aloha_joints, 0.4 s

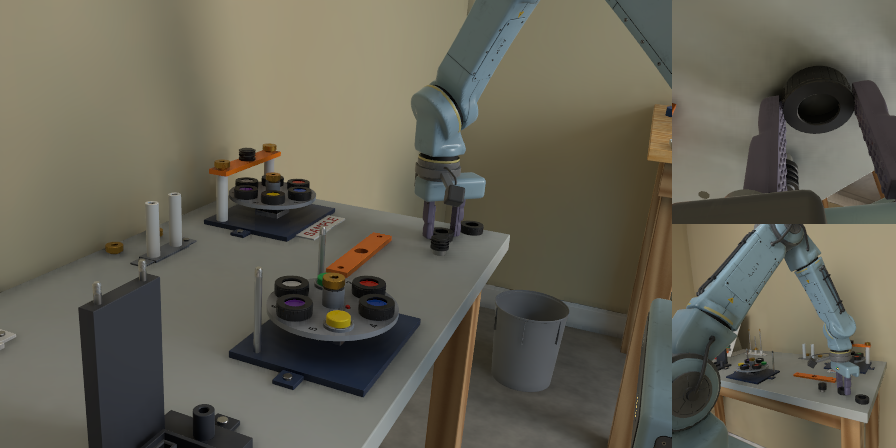R joints 8 37 -11 113 3 35 7, 511 -133 17, 0 -1 -100, -69 -72 0, 37. Torso joints 506. Base. Camera 224 867 367, 39 -86 -32, -90 -43 5
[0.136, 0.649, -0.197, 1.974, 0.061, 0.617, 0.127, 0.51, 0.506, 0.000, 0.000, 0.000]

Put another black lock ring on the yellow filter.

[0.133, 0.640, -0.200, 1.974, 0.055, 0.629, 0.126, 0.38, 0.506, 0.000, 0.000, 0.000]
